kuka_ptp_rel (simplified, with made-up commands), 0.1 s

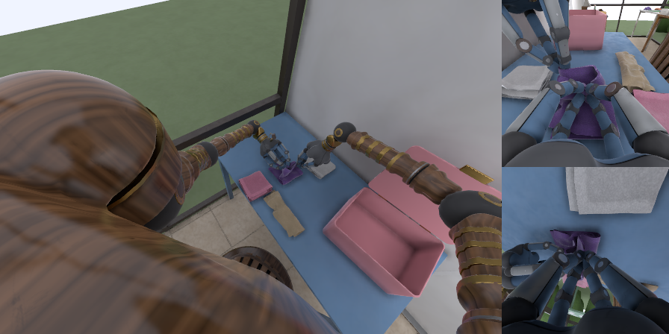R joints 15 70 -100 73 -87 64 30, 665 111 883, -19 32 -93, -90 -43 3, 0, tips 0 -13 182, 9 -2 183, -2 7 182, -15 0 182. L joints 45 41 -69 46 110 -98 21, 630 193 851, -26 -92 -28, -74 1 68, 8, tips 0 14 179, 17 1 180, 1 -14 177, -16 1 178. Torso joints 459. Base. Head 35 58. Camera 95 41 1684, 43 30 -85, 57 -82 0

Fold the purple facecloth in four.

R: PTP_REL {A1 -0.50, A2 -0.42, A3 0.68, A4 -1.64, A5 1.38, A6 0.84, A7 -2.06}
R: GRIP(0.0)
L: GRIP(0.4)
L: SET_thumb({thumb_x 0.0, thumb_y 1.6, thumb_z -0.3})
L: SET_index({index_x 2.0, index_y -0.7, index_z -0.1})
L: SET_middle({middle_x -0.4, middle_y -2.2, middle_z 0.7})
L: SET_ring({ring_x -1.7, ring_y -0.6, ring_z 0.4})
